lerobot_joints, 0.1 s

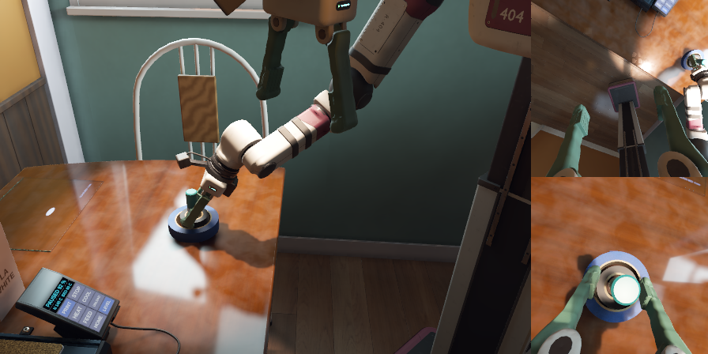R joints 10 20 57 -4 -43 -131, 439 -483 45, 40 -37 -84, -68 -73 0, 59. L joints 92 -6 30 -162 113 -149, 523 -69 447, 0 0 -100, 0 -100 0, 100. Torso joints 891. Camera 847 257 629, -55 -66 -51, -77 64 0
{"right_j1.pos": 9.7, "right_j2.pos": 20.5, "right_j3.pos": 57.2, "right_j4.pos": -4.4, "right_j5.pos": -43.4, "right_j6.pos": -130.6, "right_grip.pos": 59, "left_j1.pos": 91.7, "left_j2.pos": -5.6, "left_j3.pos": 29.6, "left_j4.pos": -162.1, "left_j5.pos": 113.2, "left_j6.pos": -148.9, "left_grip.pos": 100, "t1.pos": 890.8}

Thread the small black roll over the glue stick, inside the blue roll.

{"right_j1.pos": 9.9, "right_j2.pos": 20.3, "right_j3.pos": 56.9, "right_j4.pos": -4.9, "right_j5.pos": -43.5, "right_j6.pos": -130.5, "right_grip.pos": 72, "left_j1.pos": 91.6, "left_j2.pos": -5.6, "left_j3.pos": 29.7, "left_j4.pos": -162.1, "left_j5.pos": 113.3, "left_j6.pos": -148.9, "left_grip.pos": 100, "t1.pos": 890.8}
